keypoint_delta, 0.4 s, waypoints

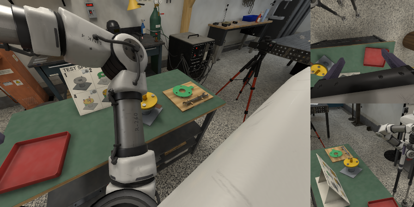R -338 188 76, 0 100 0, -81 0 -59, 110. Base. Camera 574, 0 68 73, 100 0 0

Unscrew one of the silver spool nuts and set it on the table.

R500500500 B508495467
